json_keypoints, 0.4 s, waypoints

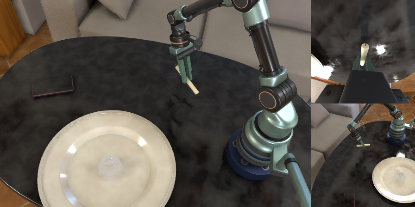R 270 -214 75, -33 26 -91, -62 -78 0, 15. Camera 257 497 850, 10 -59 -80, -97 -24 5
{"arm": {"points": [308.7, -245.5, 184.5, 280.3, -200.8, 75.4, 258.8, -227.9, 75.4]}}

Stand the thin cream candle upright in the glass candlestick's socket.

{"arm": {"points": [357.0, -150.2, 249.6, 351.6, -136.8, 130.0, 343.9, -155.3, 130.0]}}
